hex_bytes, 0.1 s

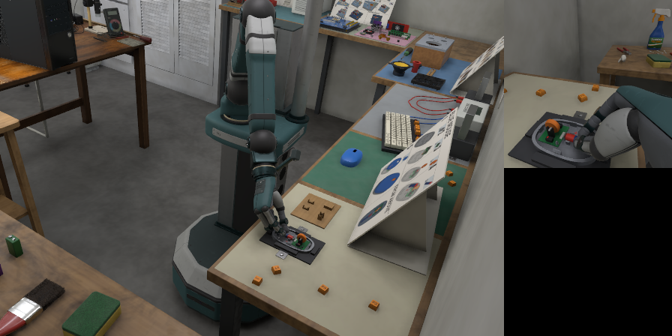R 136 697 816, 55 75 -36, -54 0 -84, 0, tips 16 39 124, 17 53 125, 7 44 66. Base. Camera 720, 5 54 84, 100 -8 0

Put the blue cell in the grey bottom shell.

7F1802807800800800FEC800800800800800800800800800800800800
